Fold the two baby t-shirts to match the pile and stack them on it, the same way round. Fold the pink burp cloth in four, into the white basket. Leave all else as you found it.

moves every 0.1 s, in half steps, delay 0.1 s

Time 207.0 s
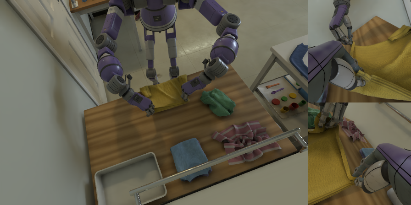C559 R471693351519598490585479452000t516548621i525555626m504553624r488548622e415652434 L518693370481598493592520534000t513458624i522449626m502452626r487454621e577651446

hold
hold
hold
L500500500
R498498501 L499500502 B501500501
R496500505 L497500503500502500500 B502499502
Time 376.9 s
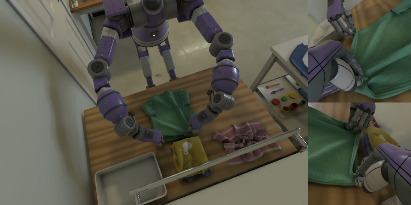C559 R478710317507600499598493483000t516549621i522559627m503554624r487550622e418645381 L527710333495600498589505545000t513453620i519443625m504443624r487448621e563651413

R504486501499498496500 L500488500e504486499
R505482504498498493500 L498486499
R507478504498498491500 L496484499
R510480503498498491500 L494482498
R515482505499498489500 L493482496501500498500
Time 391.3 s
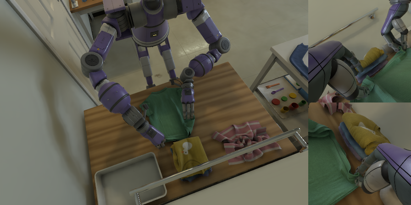C559 R481709315504600497579495439000t516549621i522559626m503554624r487550622e413635381 L517703347495574433505568574034t515478625i521429625m504429625r488428622e577685448

L508496494515524498500i500501500
L508494494516524496500m500501500
L510496495516526496500i500499500
L511498493516526496500i500500501
L511498493516526496500
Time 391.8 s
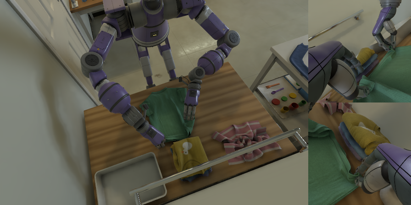C559 R481709315504600497579495439000t516549621i522559626m503554624r487550622e413635381 L518703346485581444522558578033t515477625i521429625m504429625r488429622e585674445

L509498492516526494500i500501500
L509496492516526494500
L506498494514526494500
L506498494515524492500
L504500493515524492500
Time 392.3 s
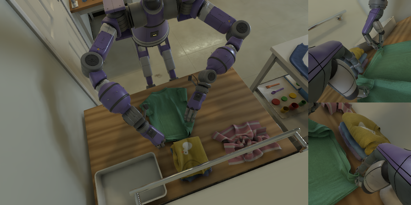C559 R481709315504600497579495439000t516549621i522559626m503554624r487550622e413635381 L520703345478589460543546578032t515477625i521430625m504429625r488429622e589654437

L504500493515524492500
L507502492514526489500
L512498489512524487500e410362433
L516498488512524487500e426424455
L511502491514528488500e447470469
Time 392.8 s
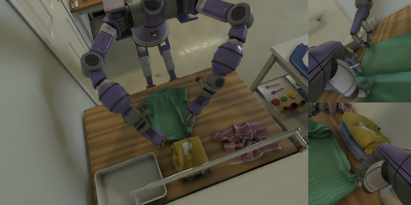C559 R481709315504600497579495439000t516549621i522559626m503554624r487550622e413635381 L522703342479595477565531569032t515477625i521430625m504429625r488429622e573618419

L508510494515526486500e459494475
L504508493513526485500e467504479
L504510495510524486500e469512478
L504510493508524486500e469516478
L504510495508522488500e476520482
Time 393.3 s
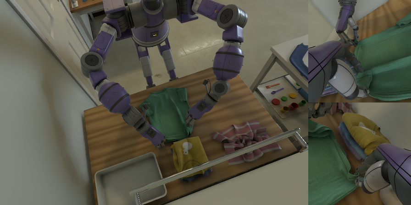C559 R481709315504600497579495439000t516549621i522559626m503554624r487550622e413635381 L524705341487599492583516553032t515477625i521430625m504429625r488429622e564619413

Re500500500 L502510494505520489500e479524485
L502516494504516493500e484526491
L501522496502512494500e487530488
L501524498501508496500e492526493
L501518498501506496500e493520496
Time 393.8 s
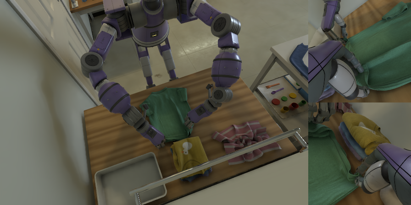C559 R481710315504600497579495439000t516549621i522559626m503554624r487550622e413635381 L525708340493600498591507541032t515477625i521430625m504429625r488429622e561625411

L500512500
hold
hold
L500500500
L500502500
L500504500
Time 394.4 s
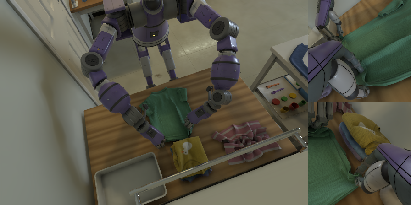C559 R481709315504600497579495439000t516549621i522559626m503554624r487550622e413635381 L525711340495600498592505538032t515477625i521430625m504429625r488429622e560628410

L500506500
L500508500
L500508500
L500506500t500498500i500501500m500501500r500501500
L498506499t500496499i500502500r500506500
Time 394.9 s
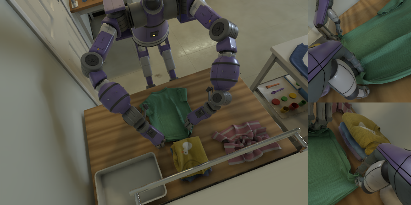C559 R481709315504600497579495439000t516549621i522559626m503554624r487550622e413635381 L525713340495600498592505538032t515476625i521430625m504430625r488429622e560629410

L498508499t500499500i500501500r500503500
Lt500498500i500501500r500503500
L500506500t501490498i500505499m500502500r500503500
Lt501481495i500510498m500504499
L500508500t502478493i500513497m500506499r500503500
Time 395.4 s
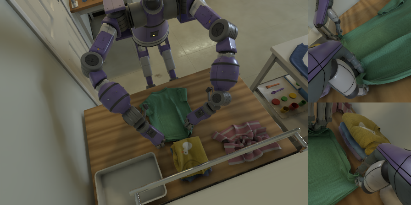C559 R481709315504600497579495439000t516549621i522559626m503554624r487550622e413635381 L525713340495600498592506538017t516466623i521435625m504433624r488435622e559630410

Lt502479492i499514496m500507498r500503500
Lt501489496i499509497m500505499r500503500
L501508502t500498500i500505499m500502500r500503500
Lt500502501i500503500m500500501r500503500
Lt500505502i500502500m500499501
Lt500505502i500501500m500499501r500502500
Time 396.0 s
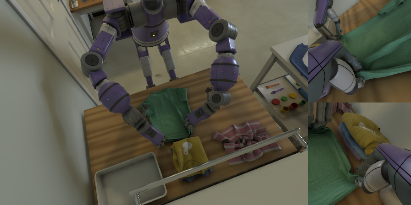C559 R481709315504600497579495439000t516549621i522559626m503554624r487550622e413635381 L525713340495600498592506539002t516457620i521440624m504439623r488440622e559630410

Lt500505502r500501500
Lt499509503i500497501m500498502r500497500
Lt499509503m500499502r500496500
L499508502t500505502i500496502m500498502r500498500
Lt500498500i500498501m500499501r500503500
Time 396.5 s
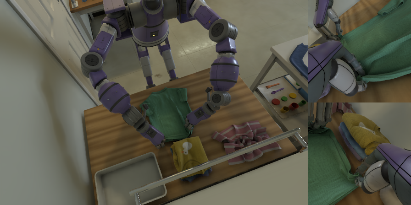C559 R481709315504600497579495439000t516549621i522559626m503554624r487550622e413635381 L525713340495600498592506539014t515468624i521439624m504439625r488438622e559630410

Lt501489497i500503499m500501500r500505500
Lt502482494i500507498m500504499
Lt502486495i500506498m500503499
Lt502485494i500509497m500504499
L501508502t502485494m500504499
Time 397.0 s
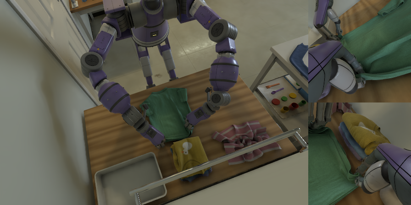C559 R481709315504600497579495439000t516549621i522559626m503554624r487550622e413635381 L524713339495600498592506539001t516457622i521442624m504441624r488443622e559630409

Lt503478489i499514495m500506498
L499508502t503477488i499515494m500507497r500501500
Lt503476488
L500508500i499516494r500502500
Lm501506498
Li499517494m501507498
L499510502t503475487r500501500
hold
L499508502i499517493m500507497r500501500
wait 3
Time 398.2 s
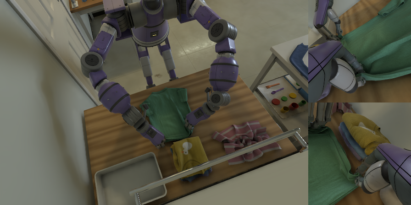C559 R481709315504600497579495439000t516549621i522559626m503554624r487550622e413635381 L524713339495600498592506539000t516457622i522442625m504444624r488446622e559630409

L501506502
L503502503
R499502498 L505500504501498498500t503474487i498518493r500501500e511498505
L506496502501496498500e513498506
R498500499502502501500 L508494502500496500500m501506497e514494508
R496500499 L510494503500496500500t504474486i500519492m501507497e515496507
R496500499500500500500 L511494503500494500500r500501500e515496505
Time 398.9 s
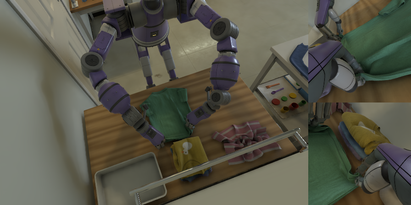C559 R480710315504600497579495439000t516549621i522559626m503554624r487550622e413635381 L525712340495600498591505540000t515456622i519441625m504445624r488447622e561629410

R497500497 L513494504500494500500e517496507
R496502499 L515498505e515496511
R494502498 L516498503500496500500e516500509
R494502498 L513500504500494500500e517502507
R494500498 L513498504e516500509
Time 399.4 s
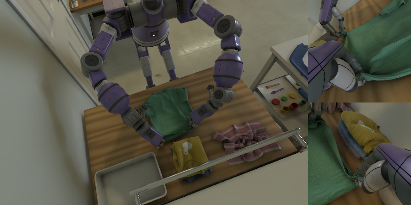C559 R479710315504600497579495439000t516549621i522559626m503554624r487550622e413635381 L529711341495600498590505544000t515456622i520441625m504445624r488448622e565629413

R496500499 L511500503500498500500i500520492e512502508
L510500503502498501500e510504507
L506500502
hold
R498500499 Lt504473486
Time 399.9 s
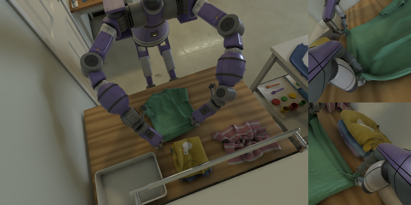C559 R479710314504600497579495439000t516549621i522559627m503554624r487550622e412636381 L531711342495600498588505547000t515456622i520441625m504445624r488448622e568629414

hold
hold
R500498500501502502500 L499498498499498498500
R502498501503502503500 L497496497497498497500
R506496500505504506500 L497492497494500498500e507496504
R508494500506504508500 L495490496492500498500e511498505
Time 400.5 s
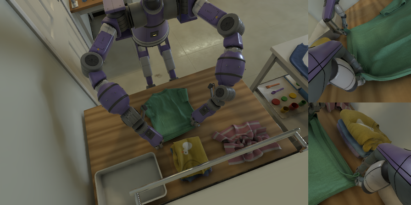C559 R479710315503600499578497438000t516549621i522559626m503554624r487550622e413635381 L531710341496600497588505547000t515456622i520441625m504444624r488448622e568628414

R512490502506504508500 L494488494493498496500e507494504
R513490504508502509500 L490488493493498496500e502492501
R513490504506500508500 L488488492495500494500e494488498
R515492505506500508500 L489492495496500493500e494488498
R513490504505500506500 L492494493498500493500e492492498
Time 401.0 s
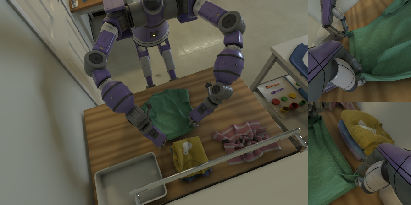C559 R482707315495600504577507436000t516549621i522559626m503554624r487550622e419632380 L529707339501600491588504548000t515456622i520441625m504444624r488448622e569627415

R513492506503500505500 L493496496500500494500e491494495
R510494503501500502500 L493496496499500496500e493496496
R508498502m502492496 L494498498499500496500e497500497
L496498499e498498499
hold
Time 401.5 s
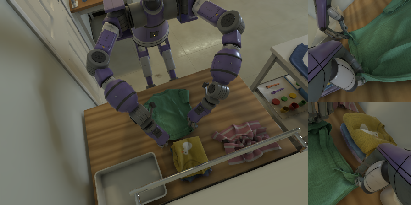C559 R484706316492599506577510437000t516549621i522559626m504554624r487550622e422630379 L527706338506599490588500548000t515456623i520441625m504445624r488448622e568625414

hold
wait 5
R503498503 L498498499
R505494504499498498500 L496496499502500501500
R509490505495496494500 L492494498504500499500
R513490506494496492500 L491494495504500499500
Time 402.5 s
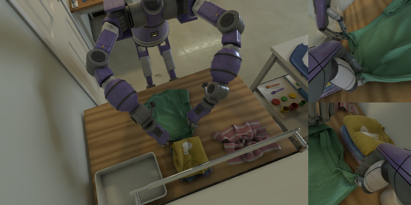C559 R485705317493600505577509437000t517549621i522559626m504554624r487550622e422630379 L527706338505599491588499548000t515456623i520441625m504445624r488448622e567625414

R515490507492494491500 L489494495504500499500e491506495
R516492509493494489500 L487496496504500499500e490508493
R518494510493494489500 L487498496504500499500e489506495
R518498510493494489500 L487498494504500499500e484504491
R520500508493492489500 L487500494504500499500
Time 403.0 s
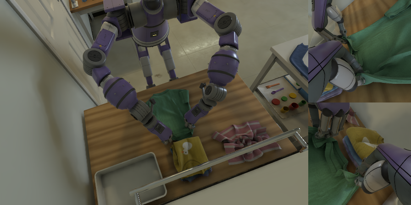C559 R490702319503600498581496442000t517549621i522559626m504554624r487550622e418629380 L523705337506600496588497548000t515456623i520441625m504445624r488448622e563626412

R520504508493492489500 L487502496503500497500
R522504509493494489500 L487504496503500497500
R520506510493494489500 L489504495504500499500
R520508510495494490500 L489508497504500499500
R517510507495496490500 L491508495504500499500
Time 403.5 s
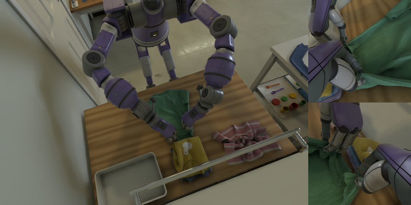C559 R496704321512599492584486447000t517549621i522559626m504554624r487550622e416632380 L520706336507600499588494548000t515456623i520441625m504445624r488448622e559627410

R515512507495496490500 L490508497504500499500e492518498
R511516505496496493500 L492510498
R509518505496496493500 L497512497504500499500
R507518504495496494500 L497510497
R505516504 L496510499502500501500e497518497
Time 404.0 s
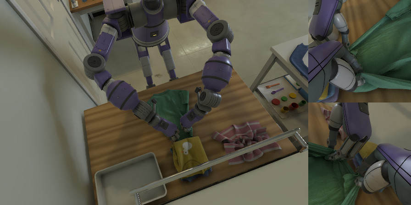C559 R499707322519597489584478451000t517549621i522559626m504554624r487550622e415637381 L518708335508600503588492547000t515456623i520441625m504445624r488448622e556631408

R504510501499498498500 L498506499502498501500e502516501
R502506501
L500502500500500500500
hold
hold
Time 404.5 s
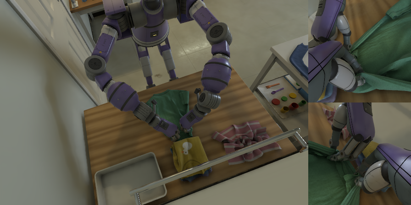C559 R500709323521597488584476452000t517549621i522559626m504554624r487550622e415640381 L518709335508600504588491548000t515456623i520441625m504445624r488448622e556634408

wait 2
L496500499t503476487i500519493
L492502498t502489495i500510496m500501499r500495500
Lt500507500i500499499m500494500r500492500
Lt499515502i499495500m500491501r500492499
Lt499516502i500494500m500490501r500492500
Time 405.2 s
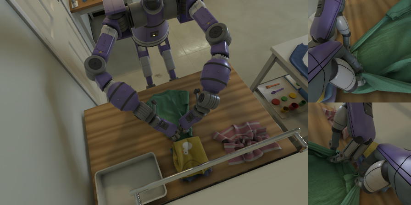C559 R500709323521597488584476452000t517549621i522559626m504554624r487550622e415640381 L517710335508600504588491547000t516457622i521441625m504444624r488444621e555634408

Li500495501m500495501
Lt500504500
L498496499t500501500r500498500
L498486499
R500500500500496500500 L496474501499500502500t500501500i500499500m500498500r500498500
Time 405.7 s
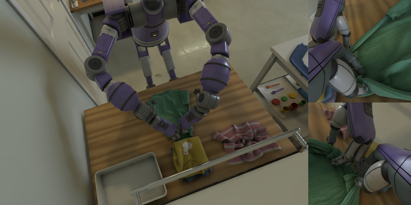C559 R500709323521597488584476452000t517549621i522559626m504554624r487550622e415640381 L517709335507600504588491548022t515472624i521435626m504435625r488435621e555633408

R502500501500494500500 L496466501r500498500
R500502500500492500500 L492462506499500502500t500502500i500498500m500498500r500498500
R501500498499488498500 L488460519499500504500
R498500499499484498500 L485464535i500498500m500499500r500498500
R498500499499480498500 L481468549499498502500m500499500
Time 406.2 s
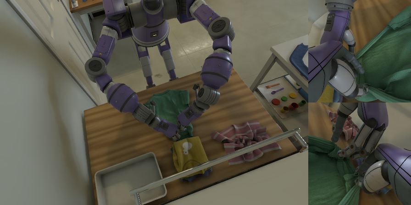C559 R500709323522597490588475459000t517549621i522559626m504554624r487550622e414646382 L514700338505600503588494548026t515474624i521433626m504433625r488433621e560625410

R500498500501478498500 L478474558499496502500t500501500m500499500
R500500500501478498500 L475478563499496504500
R500500500501480498500 L473486561499498504500
R501500498498482499500 L471494554499498504500
R501500498498482499500 L467500548499496502500
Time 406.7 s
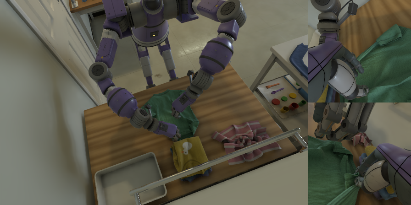C559 R500709323525597494593474475000t517549621i522559626m504554624r487550622e417652383 L509694351503600501587496550027t515474624i521432626m504432625r488431621e566613416

R501500498500482500500 L459502544499496502500
R498502499501482498500 L450502539
R500500500501482498500 L445504536501498502500
R500500500500484500500 L440506532499498502500
R501500498500486500500 L439506528499496502500
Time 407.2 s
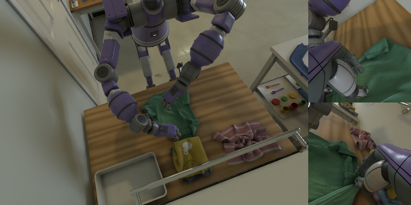C559 R500709323527596498596473491000t517549621i522559626m504554624r487550622e423655382 L497694362501600501585498552028t515474624i521432626m504432625r488431621e560604416

R500500500500488500500 L439506521499496502500
R500500500500490500500 L442508512
R500500500500492500500 L444512506499498502500
L445514502499496502500
R500500500500496500500 L446518498500496500500
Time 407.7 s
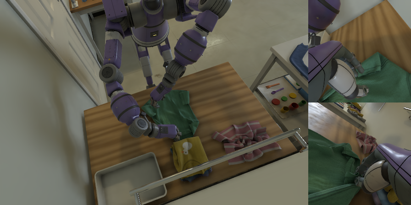C559 R500709323527596501596473501000t517549621i522559626m504554624r487550622e429655381 L481697367500600500584500555028t515474624i521432626m504432625r488431621e543598413

L445522496498496499500
R501500498500496500500 L445524494500496500500
L452522492500496500500
L461522492500496500500
L471516493
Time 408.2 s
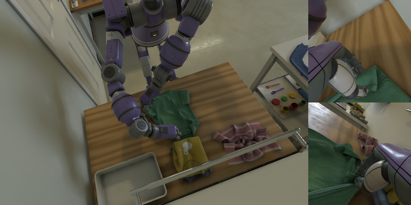C559 R500709323527596501596473504000t517549621i522559626m504554624r487550622e431655381 L466703365500600501581499558028t515474624i521432626m504432625r488431621e524601410

L480510496
L490504497
hold
hold
hold
L500506500
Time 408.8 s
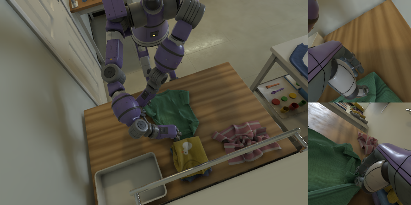C559 R500709323527596501596473504000t517549621i522559626m504554624r487550622e431655381 L462705365500600501581500559028t515474624i521432626m504432625r488431621e522603409

L498512499
L496516499
L497516497498498499500
L499516498
L498514499
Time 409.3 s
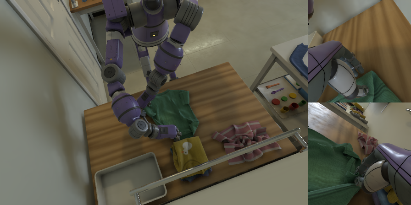C559 R500709323527596501596473504000t517549621i522559626m504554624r487550622e431655381 L462709364500600500580500559028t515474624i521432626m504432625r488431621e519605409

L498514499
L496514499
L498510499
hold
L500500500
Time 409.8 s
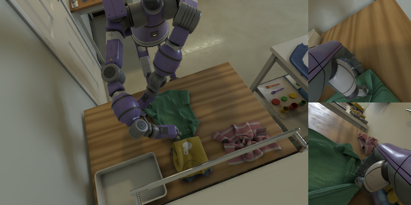C559 R500709323527596501596473504000t517549621i522559626m504554624r487550622e431655381 L461711364500600500580500560028t515474624i521432626m504432625r488431621e518607408

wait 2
L500502500
L500506500
L500508500
L500506500
L500506500
L500508500i500501500r500502500
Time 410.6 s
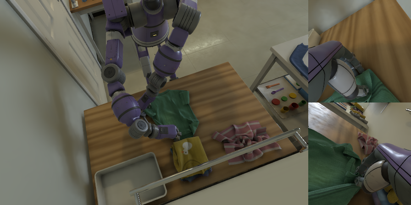C559 R500709323527596501596473504000t517549621i522559626m504554624r487550622e431655381 L461712364500600500580500560028t515475624i521432626m504432625r488431621e518608408

L502508501t501494499i500504499m500502499r500507500
Lt501488497i500508498m500503499
L501506502t502482495i499510497m500505498
L499506502499500502500t502482495i499509497m500505499
L499504502t502481494i499510497m500506499r500501500
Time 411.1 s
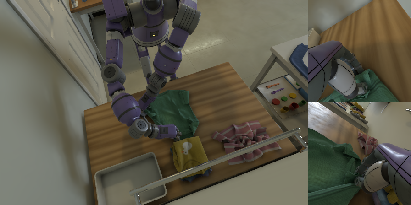C559 R500709323527596501596473504000t517549621i522559626m504554624r487550622e431655381 L461713364501600500580500560013t515465622i521439624m504435624r488438621e518608408

L502504501t501489496i500507498r500502500
L502504501t501493498i500506499r500503500
R500500500 Lt500498500i500504499m500501500r500503500
L500506500t500502501i500503500r500503500
Lt500504502i500502500m500500501
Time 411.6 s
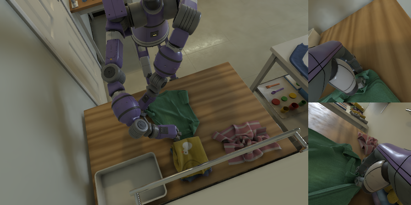C559 R500709323527596501596473504000t517549621i522559626m504554624r487550622e431655381 L461713364500600499580501560003t516458621i521442624m504439624r488442621e518609407

Lt499505502i500501500r500502500
Lt499506503i500500501m500499501
Lt499507502i500499500r500499500
L503506503t499509503i500497501r500496500
L505508504t499510504r500495500
Lt499508504i500500501m500502501r500498500
L505508504t500500501i500504499m500502500r500504500
L505508504t501491496i500510497m500505498r500506500
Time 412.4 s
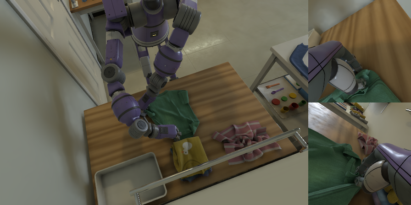C559 R500709323527596501596473504000t517549621i522559626m504554624r487550622e431655381 L461713364499600499580501560005t516459623i521439626m504439625r488439622e519608408

Lt501490496i500510497m500506498r500506500
Lt501492497r500504500
L501506502t501488495i499511496m501505498
L503506503t501484493i499513495m501506497
Lt502480491i499515494m501507497
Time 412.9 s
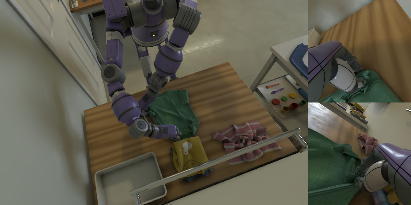C559 R500709323527596501596473504000t517549621i522559626m504554624r487550622e431655381 L462713365500600499580501560000t516457622i521442625m504443624r488446622e519608408

L503506503t503478489i499517493m500507497
L503508503t503476488i499518493m500508497
L503508503i499519492r500501500
Lt503476487m501509496
Lt503475487i500520492
L504506501r500501500
Lm500509496
Lt503475487
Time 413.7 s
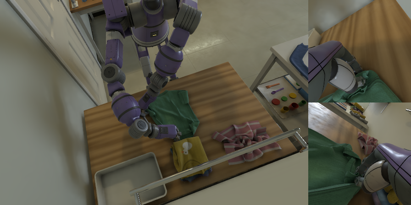C559 R500709323527596501596473504000t517549621i522559626m504554624r487550622e431655381 L462713365499600499580501560000t516456622i520442625m505443625r488447622e519608408

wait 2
L501502502r500501500
L501496502502502499500
L503488503502504499500
L504480501501504498500
L504476501501504498500i499520491
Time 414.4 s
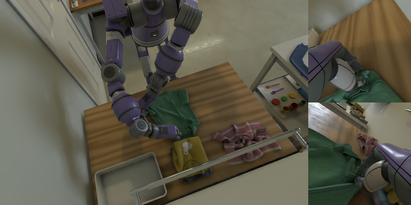C559 R500709323527596501596473504000t517549621i522559626m504554624r487550622e431655381 L463711365500600500581500558000t516456622i521442626m504444624r487448622e521607408

L506472502500506500500
L513474504499510502500t503475487
L519476506499512504500m501508496
L523482507499512504500
L525486508498512506500
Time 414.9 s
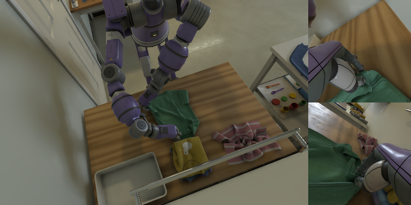C559 R500709323527596501596473504000t517549621i522559626m504554624r487550622e431655381 L465705366499600500585501553000t517455622i524442626m504445624r487448622e528604409

L527494508498514506500
L529496509496514505500
L531500509496514507500
L529500507498514508500
L531506507498514508500
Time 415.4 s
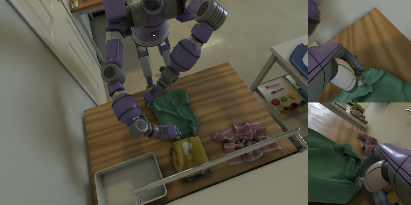C559 R500709323527596501596473504000t517549621i522559626m504554624r487550622e431655381 L473703368493600496591508541000t517455622i524442626m505445624r487448622e548610409

L529510507498514508500
L527514508498512508500
L525516508500512506500
L521516506500512506500
L517516505498510506500
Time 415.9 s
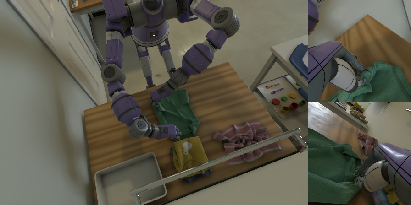C559 R500709323527596501596473504000t517549621i522559626m504554624r487550622e431655381 L480706370487599496594514530000t517455622i524442626m505445624r487448622e561621411

L513514504499508504500
L510508503
L506504502500502500500
hold
hold
